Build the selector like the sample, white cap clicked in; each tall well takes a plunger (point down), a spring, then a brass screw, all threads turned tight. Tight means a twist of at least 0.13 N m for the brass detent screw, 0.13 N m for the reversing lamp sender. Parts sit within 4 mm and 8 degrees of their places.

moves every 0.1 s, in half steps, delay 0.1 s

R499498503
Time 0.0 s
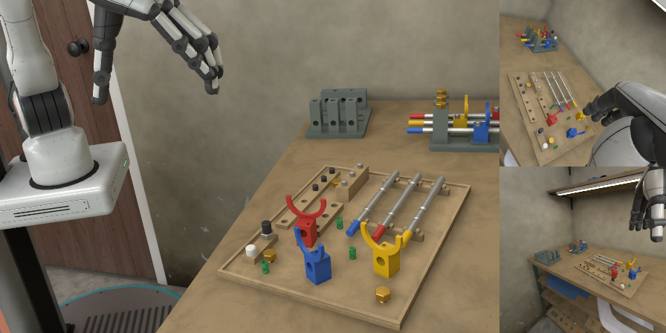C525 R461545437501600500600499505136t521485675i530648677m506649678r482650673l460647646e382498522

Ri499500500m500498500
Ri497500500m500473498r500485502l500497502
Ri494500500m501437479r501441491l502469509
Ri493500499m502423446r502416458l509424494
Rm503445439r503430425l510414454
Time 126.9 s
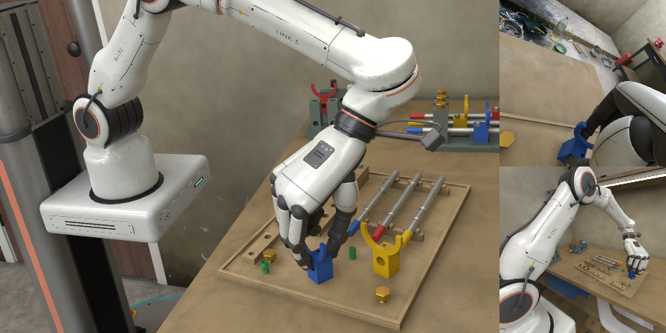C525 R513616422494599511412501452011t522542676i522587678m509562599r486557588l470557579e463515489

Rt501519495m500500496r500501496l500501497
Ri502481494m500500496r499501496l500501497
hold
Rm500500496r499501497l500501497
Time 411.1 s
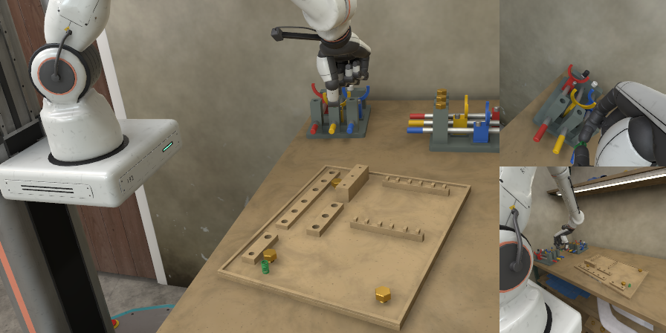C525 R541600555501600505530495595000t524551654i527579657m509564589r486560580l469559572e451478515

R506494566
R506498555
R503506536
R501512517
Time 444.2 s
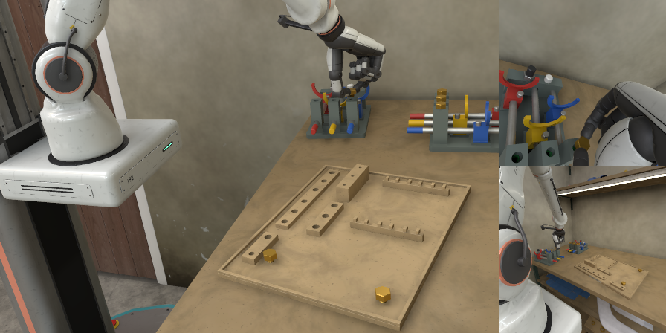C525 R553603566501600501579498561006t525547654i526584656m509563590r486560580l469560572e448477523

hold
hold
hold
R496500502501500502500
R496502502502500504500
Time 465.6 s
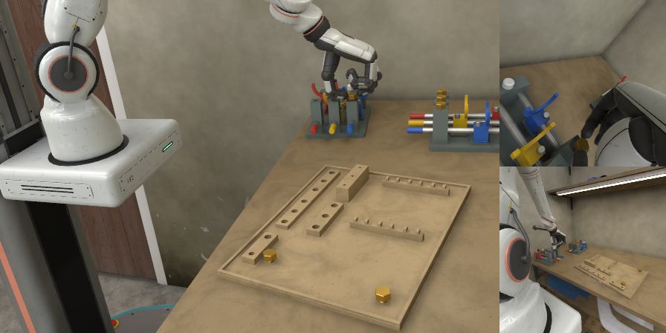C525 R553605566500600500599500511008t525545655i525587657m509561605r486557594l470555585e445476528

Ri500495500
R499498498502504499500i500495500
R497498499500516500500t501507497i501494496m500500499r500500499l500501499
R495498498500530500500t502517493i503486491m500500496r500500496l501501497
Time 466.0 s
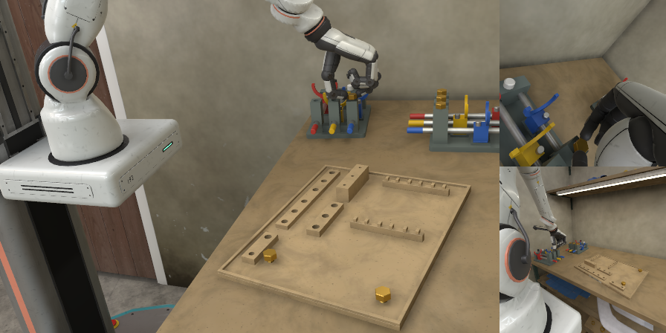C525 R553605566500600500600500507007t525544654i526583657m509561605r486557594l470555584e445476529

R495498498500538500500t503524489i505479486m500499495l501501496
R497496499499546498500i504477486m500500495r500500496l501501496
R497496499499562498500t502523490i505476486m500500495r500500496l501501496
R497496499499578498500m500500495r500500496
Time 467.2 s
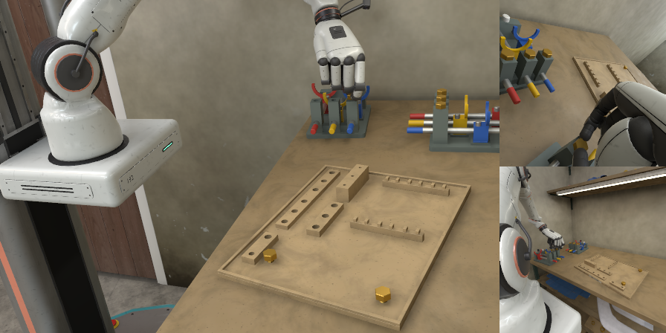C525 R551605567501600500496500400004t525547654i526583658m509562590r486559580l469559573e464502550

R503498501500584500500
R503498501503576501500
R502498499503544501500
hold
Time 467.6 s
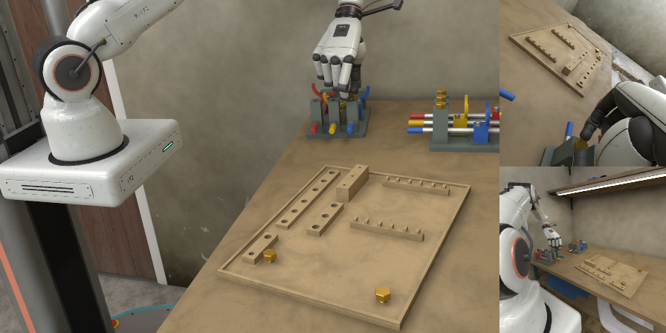C525 R551605567500600500447500415005t524547654i525583658m509564589r486560580l469560572e474518551

hold
Rt503522490i505477485r500501499
Rt501511496i502488494
R503498497500494500500t500499500i500499500r500499500
R503498497500464500500i500501500r500499500
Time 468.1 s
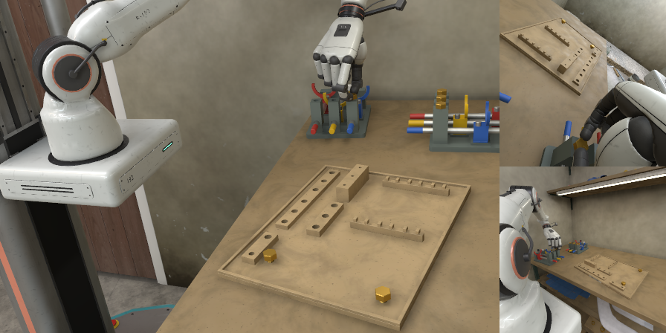C525 R551605567500600500448500415005t524547654i525583658m509564589r486561579l469560572e474518551

R500498496500432500500t501498500i500502500
R497498497500416500500t501498500i500502499
R497496497502410499500t500496500i500503499
R497496497502408499500t499493501i499507499m500498506r500500505l500499502
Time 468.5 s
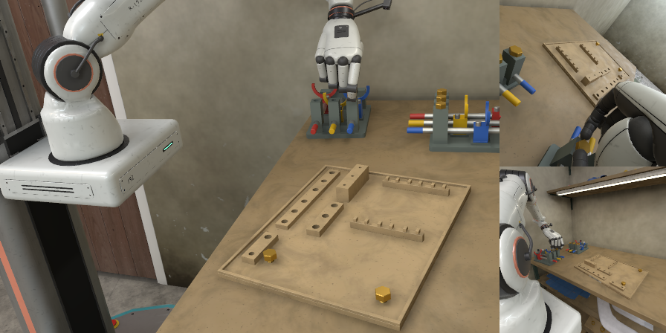C525 R552606566499600500496500400010t525544654i525586658m509564589r486560580l469560572e464500550

R497496497499408498500t499493501i499506499m500497510r500499505l501497508
R497496497499410498500t499495500i499503499m500498511r500498510l501498505
R497496499501410497500t500501500m500500509l501498507
R499496498502408499500t500504500i500499500m500501506r500499507l501499506
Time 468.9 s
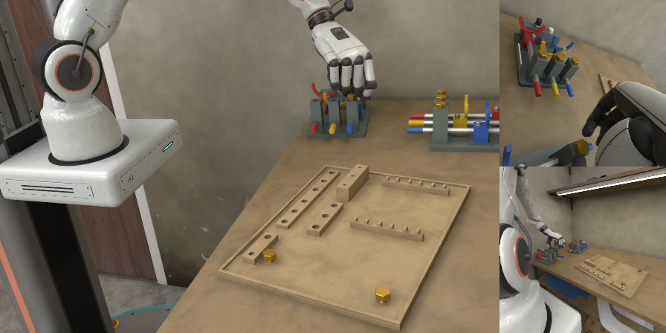C525 R552606566499600500561500421018t524537655i524592657m509561600r486558588l469557578e451485542

R499496498502408499500r500500503
R497498499504414498500r500500503
R497498499504422498500
R499496498504440498500
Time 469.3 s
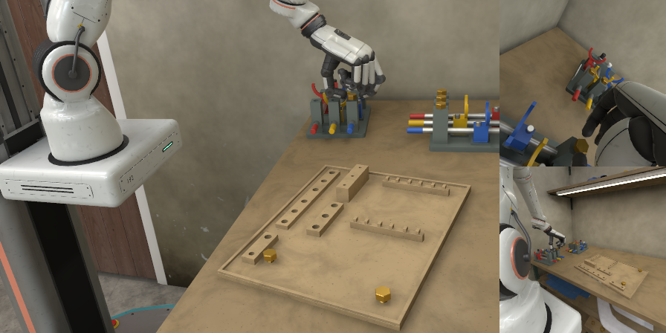C525 R552606566499600500597501476014t524541655i524592657m509562605r486558593l470556584e445477532

R499494498504470498500m499500501
hold
hold
hold
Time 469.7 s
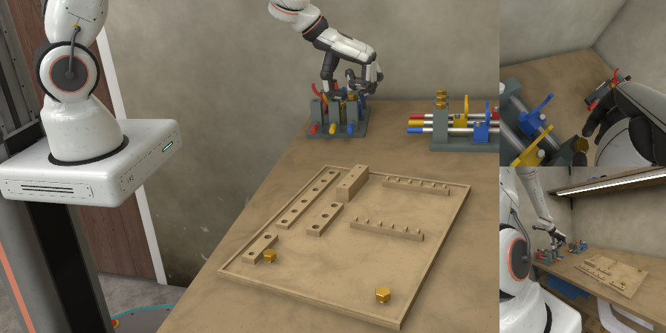C525 R552605566500600500600500497014t524541655i524592657m509562605r486557594l470556584e445476530

R499498498t501505500i501495500l500500501
hold
R499498498499502498500i500495500
Rt500498500i500495500
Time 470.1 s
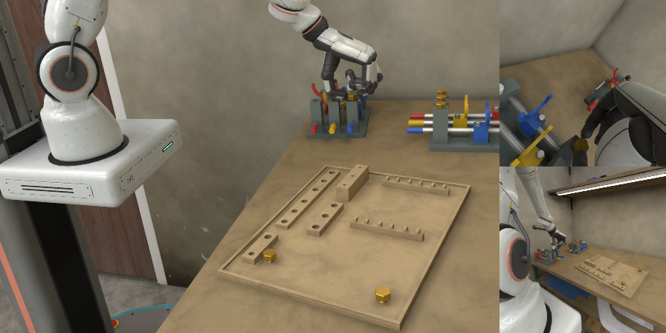C525 R553605566500600500600500496008t525545655i525587657m508562605r486558594l470556585e445476530

R498498501500502500500i500495500
R499498498500508500500t500498499i501494499
R497498499500540500500i500497499
R495498498500574500500t501510496i502492495m500500498r500500498l501500498
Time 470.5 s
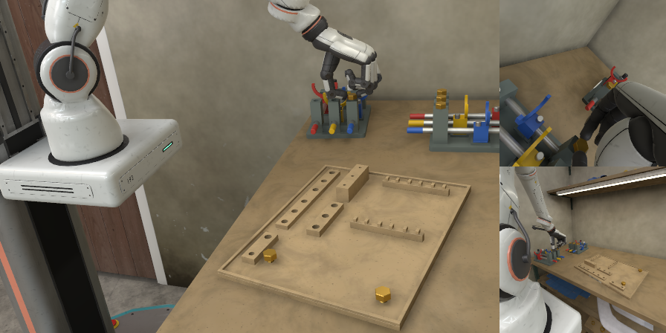C525 R553605566500600501598500482009t524542655i526583657m508562605r486558594l470556585e445477532

R495498498498588501500t502520492i503484490m501500495r500500496l501500496
R496498500497590499500t503526488i505477486r500500496
R498498501497590499500i504478487m500500495r500500496l501501496
R499498503498590501500t502525489i505477487m500500496r500500496l501501496
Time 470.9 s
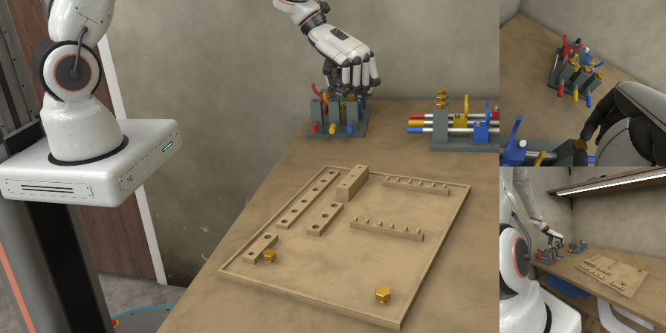C525 R552605566501600501565500424005t525546654i526582657m509562600r486557589l470556581e451484542

R501500502498590501500i505477486m500500496r500500496
R501500502498592501500m500500496r499501496l500501497
R501500502501590502500t503525488m500500496r499501496l500501497
R503502501501590502500m500500496r500501496l500501497
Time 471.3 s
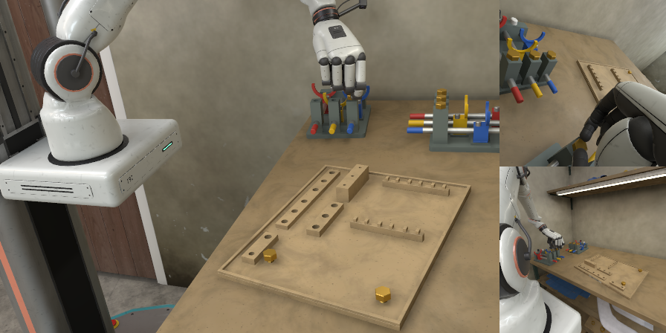C525 R551605566501600500501500400004t525547655i525582658m509562594r486558584l470558576e463500550

R504502500501588502500m500500496r500501496l500501497
R504502500500584500500
R504502500502552499500m500502498r499502498l500501498
R504502498503518501500
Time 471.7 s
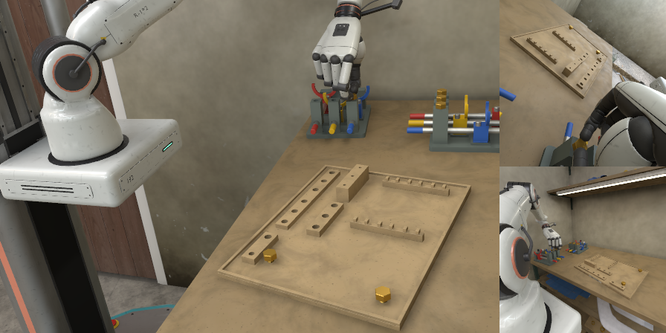C525 R551605567501600500447500415004t525548655i525583658m509563590r486559580l469559573e474518551

hold
Rm500501499r500502499
Rt502519491i504480488m500500499r500501499
Rt501507497i502492496
R505502496500494500500t500499500i500501500m500500501r500499500
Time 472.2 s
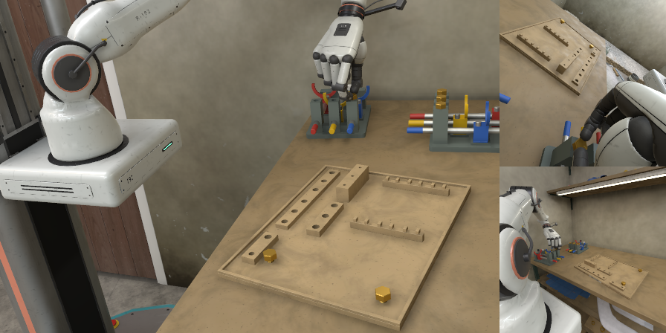C525 R551605567500600500447500415005t525548655i525584658m509564589r486561579l469559572e475519551

R504502494500466500500t500498500m500500501
R502502495500434500500t501497500i500502500
R497500497502416499500t501497500i500502500
R497496497502412499500t500495500i499505499m500499502r500499502l500499501
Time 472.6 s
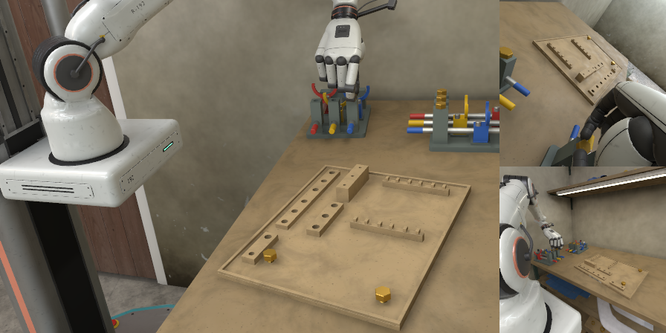C525 R552606566500600500486500401009t525545655i525586658m509564590r486560580l469559572e467506551

R497494497500408500500t499493501i499508499m500499507r500500505l500498505
R497496497500408500500t499494501i499505499m500499508r500499505l500498504
R497496497499408498500t500497500m500500509r500498510l501498508
R497496497501408497500t500502499i500499499m499499508r500498507l501500505
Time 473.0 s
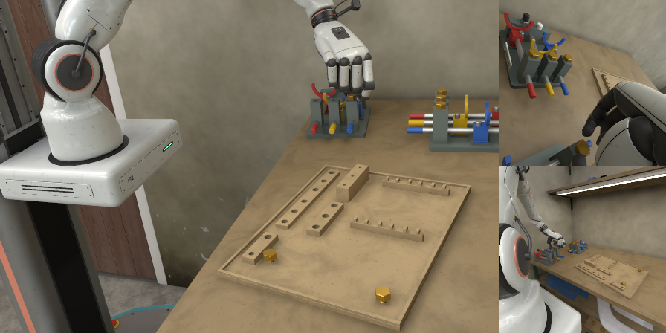C525 R552605566499600500553500415018t524538655i524593657m509563598r486558586l469557578e454488545

R497498499502410499500t500504499m499499506r500499506l500501504
R497498499502410499500m500500503r500500503l500500502
R497498499502414499500m500500502
R497498499504420498500l501499501
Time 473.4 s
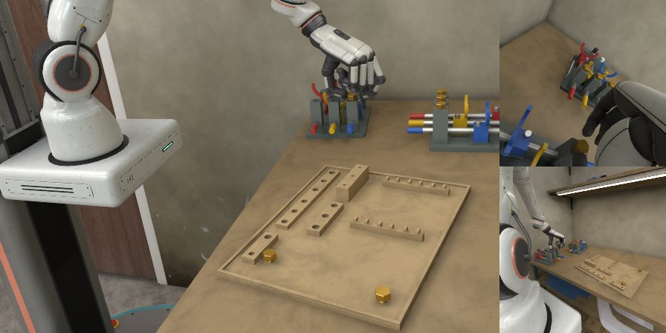C525 R552606566499600499594500467014t524541654i524592656m509562604r486557593l469557583e446479535

R499498498504436498500r500500501l501499501
R498496496504468498500l501499501
Rl500499501
Rl500500501
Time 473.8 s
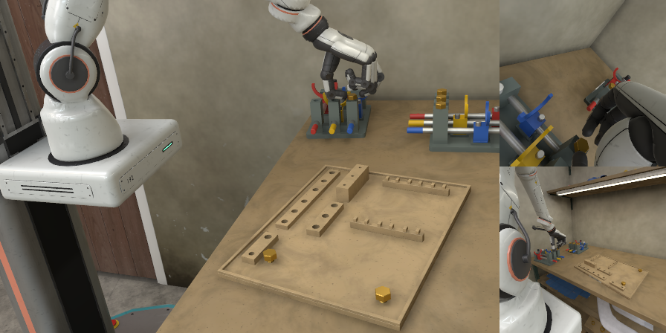C525 R553606566500600500600500496013t524542654i524592656m509561605r486557594l470556584e445476530

hold
Rt500504500i500496500
Ri500495500
hold
R497496499500502500500t500498500i501495500
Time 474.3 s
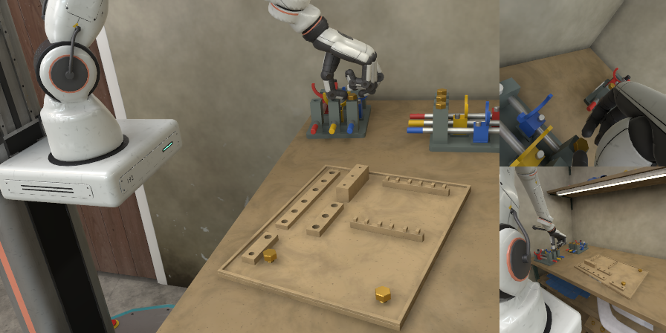C525 R553605566500600501600500496009t524545654i525589657m509561605r486557594l469556584e445476530

Ri501495500
R497498499500502500500i501495500
R497498499500516500500i500495500
R497498499500550500500t500503500i500498499
